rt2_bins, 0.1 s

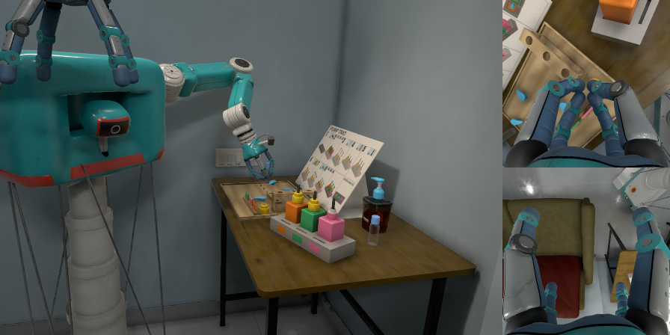R 513 -319 1216, 0 0 -100, 0 100 0, 126, tips 0 -73 123, 72 0 123, 0 72 123, -72 0 123. L 341 422 901, 40 25 -88, 60 -80 4, 8, tips 0 11 123, 11 0 123, 0 -11 123, -11 0 123. Base. Camera 895 -562 1222, -51 82 -26, 84 53 3

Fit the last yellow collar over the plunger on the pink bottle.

0 128 128 128 128 128 128 0 128 128 128 128 128 128 128 128 128 128 128 128 127 128 127 127 126 132 240 128 128 128 128 128 128 128 128 128 128 128 128 128 128 128
